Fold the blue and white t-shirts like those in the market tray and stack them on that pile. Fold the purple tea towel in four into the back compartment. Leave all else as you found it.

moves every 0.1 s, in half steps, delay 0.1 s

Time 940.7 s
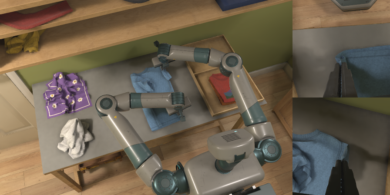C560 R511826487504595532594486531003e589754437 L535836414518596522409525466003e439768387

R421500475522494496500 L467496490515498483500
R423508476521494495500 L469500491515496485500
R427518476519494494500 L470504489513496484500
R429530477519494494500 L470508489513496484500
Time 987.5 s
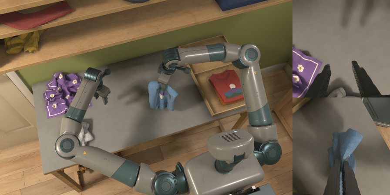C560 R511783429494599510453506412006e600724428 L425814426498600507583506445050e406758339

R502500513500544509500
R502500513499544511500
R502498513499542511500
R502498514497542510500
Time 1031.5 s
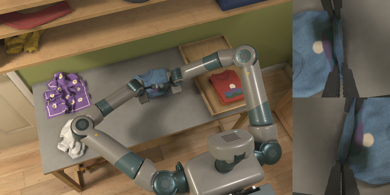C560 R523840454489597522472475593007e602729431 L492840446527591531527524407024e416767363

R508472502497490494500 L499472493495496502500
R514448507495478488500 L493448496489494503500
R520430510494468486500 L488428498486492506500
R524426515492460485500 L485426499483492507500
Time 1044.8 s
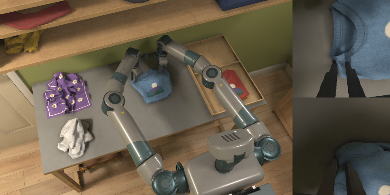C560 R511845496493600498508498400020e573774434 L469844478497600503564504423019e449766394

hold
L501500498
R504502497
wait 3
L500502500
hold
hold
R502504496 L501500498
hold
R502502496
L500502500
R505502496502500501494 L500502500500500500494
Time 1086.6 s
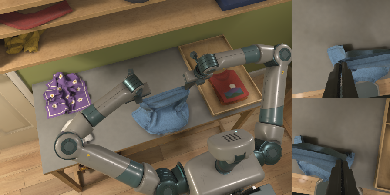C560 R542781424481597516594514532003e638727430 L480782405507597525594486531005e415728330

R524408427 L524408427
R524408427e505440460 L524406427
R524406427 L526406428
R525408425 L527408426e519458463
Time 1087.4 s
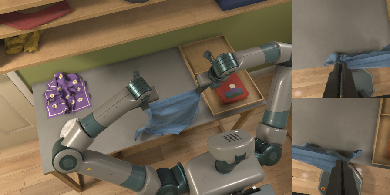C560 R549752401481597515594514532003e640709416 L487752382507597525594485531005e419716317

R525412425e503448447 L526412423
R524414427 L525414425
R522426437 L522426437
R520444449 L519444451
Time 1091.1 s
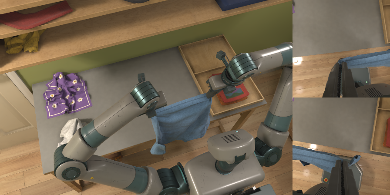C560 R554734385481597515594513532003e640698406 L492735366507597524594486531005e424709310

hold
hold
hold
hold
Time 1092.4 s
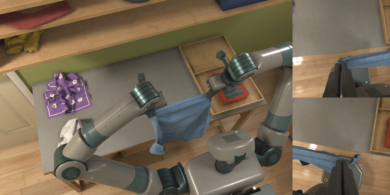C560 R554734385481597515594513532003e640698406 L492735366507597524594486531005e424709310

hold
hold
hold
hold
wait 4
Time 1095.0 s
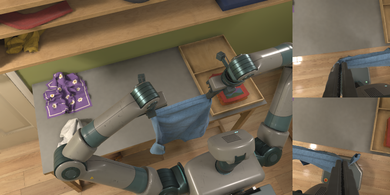C560 R554736385481597515594513532003e640699406 L492737366507597523594486531005e423710310

R506602489487498495500e507538539 L502600492487502495500
R505608491486498497500e503546547 L502606492487502495500
R505610494486498497500e500548547 L503608495487502495500
R505610496486498497500e497550546 L503608495487502495500
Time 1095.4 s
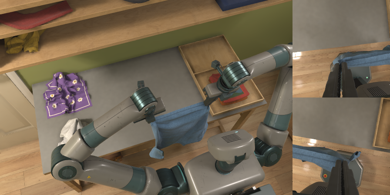C560 R554754384483598508594513532003e641706414 L492754365509598516594486532005e418717312

R503612499488498496500 L503610499488502496500
R501614503490498497500 L502614501490502497500
R501616507492500498500 L499616506492502498500
R498616512494500499500e489560546 L497614510493500496500
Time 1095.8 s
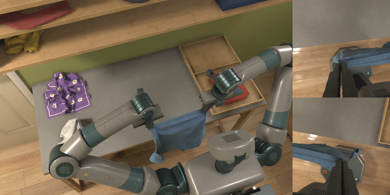C560 R554772384486599501594513532003e640715421 L492772365511599509594486532005e414725316

R498610517494500499500e490558542 L497608514493500496500
R497602519494498499500e490558540 L495602518493500496500
R493590526e491558538 L493592526
R491582536e492558537 L491582536
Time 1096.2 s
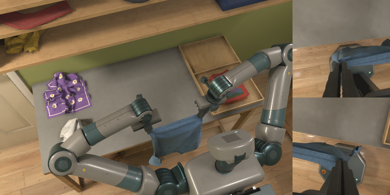C560 R554788386486599498594514532003e638722426 L491788367513599505594486532005e411730320

R485574555e494560533 L486572553
R480568569500500500500 L480566569
R475562586 L475562586
R472558598 L470558597e503528556
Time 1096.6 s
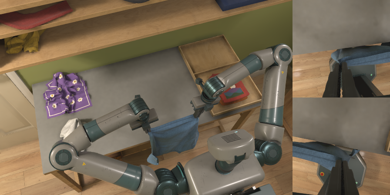C560 R551802396487599496594514532003e637734433 L488802377514599504594486532005e409738328

R470554606 L468554605e507526560
R469552608 L466552609e511524562
R470548606 L468548605e510524559
R469546603504502502500 L467546602504500502500e512520556
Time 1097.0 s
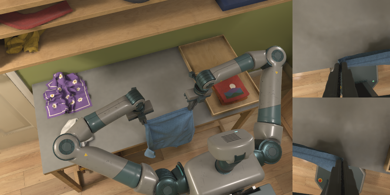C560 R546812413487599495594514532003e636744438 L483812394514599503594486532005e410742337

R471542600505502503500 L469544599505500503500e511522553
R472540598508502502500 L469542599507500504500e514522555
R471538600508500502500 L471538600507500504500e514524555
R471538600508500502500 L470536602508498502500e517522554
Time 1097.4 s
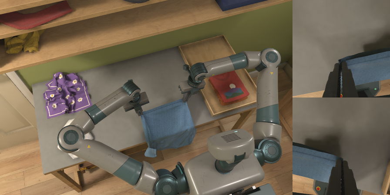C560 R541819429486599497594514532003e634750440 L478819410513599505594486532005e412745346

R470536602507500504500 L470534602508498502500
R470534602507502504500 L470534602508498502500
R470532602507502504500e470528509 L468534601507500504500
R468532601508502502500 L470532602507500504500
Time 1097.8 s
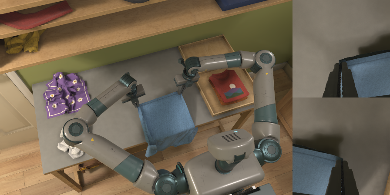C560 R536825446485599500594514532003e630756442 L473825427512599508594486532005e416749354

R468532601508502502500 L469532603509498505500
R468532601510500503500 L470532602510498503500e529524558
R470532602510500503500 L470530602510498503500e530526556
R470530602510502503500 L468530601510498503500e533526558
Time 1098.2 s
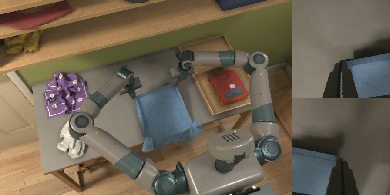C560 R531831462485599504594513532003e624760443 L468831443511599511594486532005e420753363

R470528602510502503500 L470530602510498503500e535530559
R470528602512502504500 L468528601512498504500e537532560
R469526603512502504500 L470528602512498504500e539534559
R468528601512502504500 L470526602512498504500e543536561
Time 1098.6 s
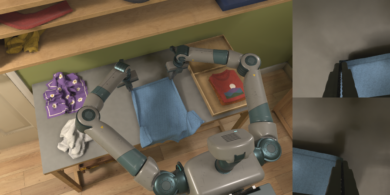C560 R526836479484598508594513532003e616765444 L463836460510598516594485532005e425757372

R469526603512502504500 L470526602512498504500e549538566
R469524599512502504500 L471524600512498504500
R474520585 L474520585
R480514564507502504500 L482516565507500504500
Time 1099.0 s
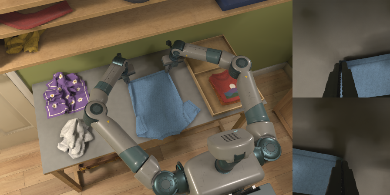C560 R521841496482597513594513532003e606770444 L458841477508597521594485532005e433763381

R490506537505500503500 L489508539505500503500
hold
R500496504
hold
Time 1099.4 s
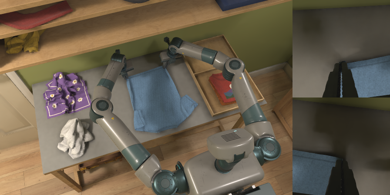C560 R519842502481597516594513532003e602772443 L456843483507597523594485531005e436765384

hold
hold
R501498498500500500511
hold
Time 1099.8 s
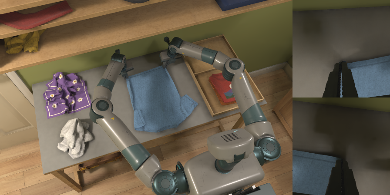C560 R519842503481597516594513532005e602772443 L456843484507597523594485532005e436765384

hold
hold
R504498497502500501510
R505498498
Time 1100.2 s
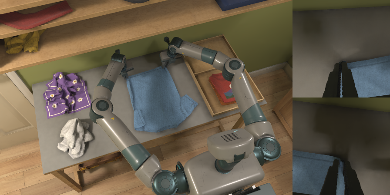C560 R519842503481597516594513532024e602772443 L456843484507597524594485532005e436765384

hold
R504500500
R517502502
R539504507
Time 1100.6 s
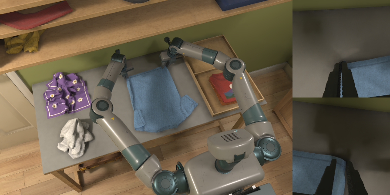C560 R519842503481597517594513532024e603772443 L456843483507597524594485532005e436765384

R561498509498500499503
R565484505496500495500
R557456489494500490500
R538422466492500485500
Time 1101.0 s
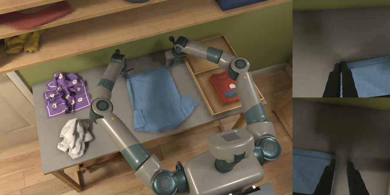C560 R529841504483597515594512532027e610770444 L456843484507597523594485532005e436765384

R523410447492500485500
R511424431491500486500
R500448421492500489500
R488466415493500492500
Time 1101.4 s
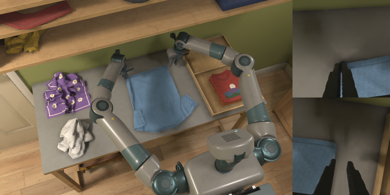C560 R531829495490599511595506532027e612762443 L456843483507597524594485532005e436765384

R475472406492500494500
R463474397494500495500e477474492
R453478390494500495500e466476491
R446480386494500495500e456474489
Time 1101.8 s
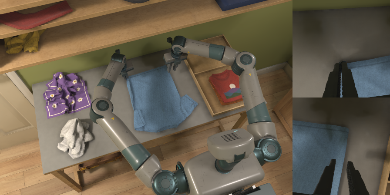C560 R526824479493599508595504531027e610757442 L456843484507597523594485532005e436765384

R440484381492500494500
R437486379492500494500
R433486377
R432488379493498496500
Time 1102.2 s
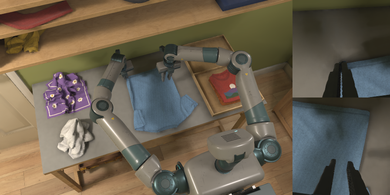C560 R515822460497600505595502531027e601753440 L456843484507597523594485532005e436765384

R433492382493498496500
R436494385492500494500
R438498389
R441500393
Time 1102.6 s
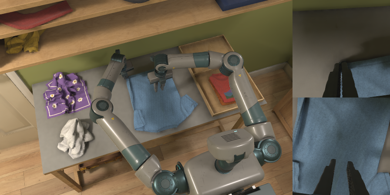C560 R504821442500600501595500531027e589751437 L456843484507597523594485532005e436765384

R443504396
R444510399e435498473
R442518400e432502471
R442524400e428510469
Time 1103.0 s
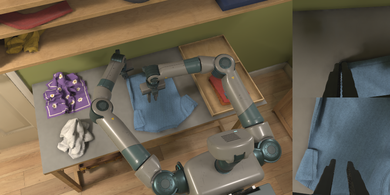C560 R494823426500600501595499531027e579750432 L456843483507597523594485532005e436765384

R439528401e425514466
R439532401e426518464
R445532411
R455528427
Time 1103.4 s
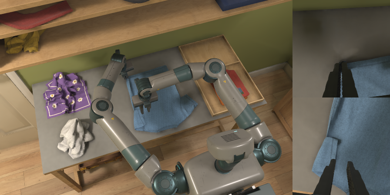C560 R484828410500600501595499531027e567752427 L456843483507597524594485532005e436765384

R469518450
R484510474
hold
R500500496
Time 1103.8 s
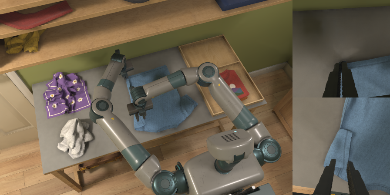C560 R480831404500600501595500531027e562753424 L456843483507597524594485532005e436765384

hold
hold
R504504497
R504514497500498500500
R504528497
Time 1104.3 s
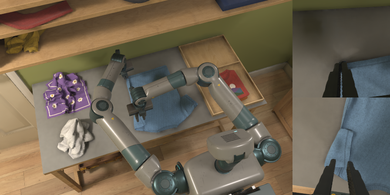C560 R480832404500600501595500531027e561754424 L456843483507597524594485532005e436765384

R502540496
R503548495
R503550495497500501500
R502542496
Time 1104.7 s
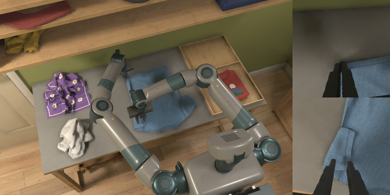C560 R480839403500600500595500532027e561758425 L456843483507597524594485532005e436765384

R502532496
R503518499
hold
R503502499502498501497
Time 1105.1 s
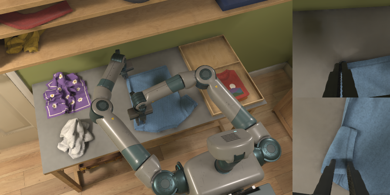C560 R480843403500600499595500532027e561761425 L456843483507597524594485532005e436765384

hold
hold
R503498499500500500500
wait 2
R501498498500500500503
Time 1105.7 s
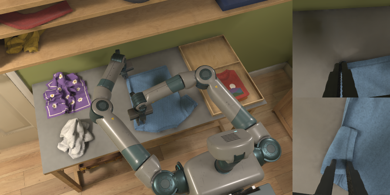C560 R480844403500600500595500533024e561761425 L456843483507597524594485532005e436765384

R501500498
R501502498500500500497
R503504499
R503504499
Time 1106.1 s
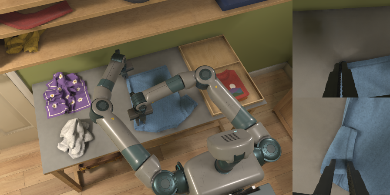C560 R479844403500600500595500533024e560762425 L456843483507597524594485532005e436765384

R503504499
R503506499500500500496
R503506499
R503506499
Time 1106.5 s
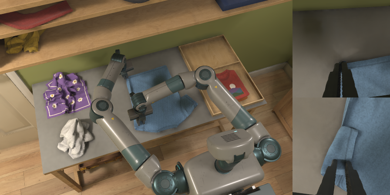C560 R480845403500600499595500533020e560762425 L456843483507597524594485532005e436765384

hold
hold
hold
R503502499500500500493
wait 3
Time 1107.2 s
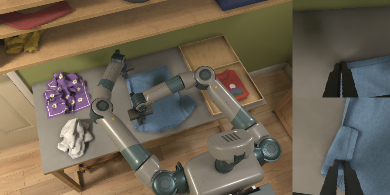C560 R480845403500600499595500533014e560762425 L456843483507597524594485532005e436765384

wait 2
R503502499500500500493
R503502499500500500493
R501502498500500500495
hold
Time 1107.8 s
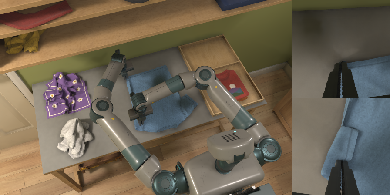C560 R480845403500600499595500533004e560762425 L456843483507597524594485532005e436765384

hold
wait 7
R503494499
R503484499501500503510
R504472500501500503509
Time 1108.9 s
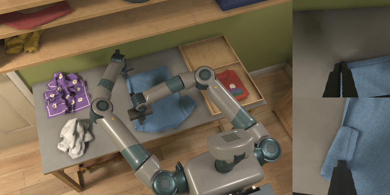C560 R480845403500600499595500533000e560762425 L456843483507597524594485532005e436765384

R506464501502502501521
R510468503
R513480505500500500532
R515490506
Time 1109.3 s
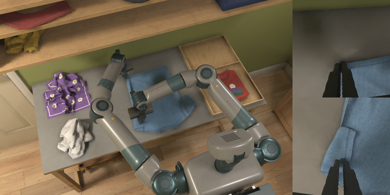C560 R480840404500600500595500532015e562759426 L456843483507597524594485532005e436765384

R515494506
R512496504
hold
hold
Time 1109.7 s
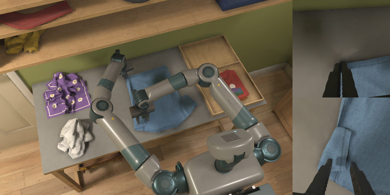C560 R482839405500600500595500532042e564759427 L456843484507597524594485532005e436765384

hold
R502508496
R500516496
R498524495500502500500
R497526494
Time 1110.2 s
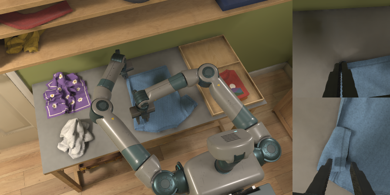C560 R482841404500600500595500532042e563759427 L456843483507597524594485532005e436765384

hold
R501510498
R503502499
hold
